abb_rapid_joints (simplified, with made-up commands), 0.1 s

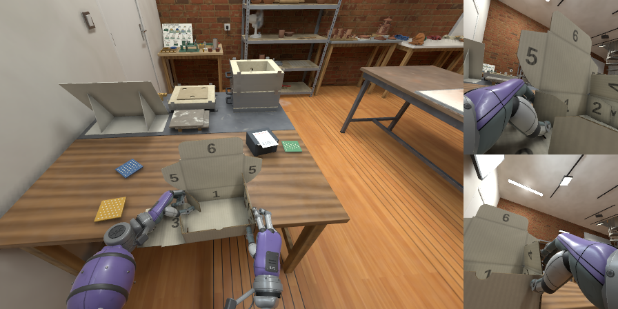R joints 4 14 -34 107 71 46 -47, 419 -86 818, 88 13 -46, 47 -39 79, 45, tips 16 24 125, 23 86 128, 6 82 125, -9 40 62. L joints 34 10 3 70 99 -50 -53, 541 111 760, 23 -82 -52, -88 5 -48, 13, tips 19 -30 124, 15 -72 125, 6 -43 72, -10 -41 65. Torso joints 423. Base. Head -4 42. Camera 173 -6 1312, 74 -6 -67, -8 -100 0
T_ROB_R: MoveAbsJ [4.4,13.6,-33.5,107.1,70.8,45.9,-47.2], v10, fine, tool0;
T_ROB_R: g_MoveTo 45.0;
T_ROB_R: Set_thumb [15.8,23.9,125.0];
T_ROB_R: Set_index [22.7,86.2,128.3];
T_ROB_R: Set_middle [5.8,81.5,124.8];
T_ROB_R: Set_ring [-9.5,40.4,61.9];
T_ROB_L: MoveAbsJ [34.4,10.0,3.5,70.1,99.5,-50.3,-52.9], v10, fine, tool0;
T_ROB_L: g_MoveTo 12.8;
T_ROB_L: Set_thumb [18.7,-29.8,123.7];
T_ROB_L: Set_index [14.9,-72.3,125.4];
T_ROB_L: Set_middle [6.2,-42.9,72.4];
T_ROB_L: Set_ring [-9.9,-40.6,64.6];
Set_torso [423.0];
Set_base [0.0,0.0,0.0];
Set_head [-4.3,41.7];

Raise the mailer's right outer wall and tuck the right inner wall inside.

T_ROB_R: MoveAbsJ [4.4,13.5,-33.2,107.6,71.2,45.4,-47.9], v30, fine, tool0;
T_ROB_R: g_MoveTo 23.6;
T_ROB_R: Set_thumb [16.7,34.7,121.1];
T_ROB_R: Set_index [22.4,75.2,124.5];
T_ROB_R: Set_middle [5.8,71.2,122.8];
T_ROB_R: Set_ring [-9.5,40.4,58.9];
T_ROB_L: MoveAbsJ [34.5,10.1,3.3,69.8,99.3,-50.4,-53.0], v20, fine, tool0;
T_ROB_L: g_MoveTo 17.3;
T_ROB_L: Set_thumb [14.3,-24.5,124.6];
T_ROB_L: Set_index [15.2,-69.7,125.0];
T_ROB_L: Set_middle [6.2,-43.2,72.0];
T_ROB_L: Set_ring [-9.9,-40.5,63.8];
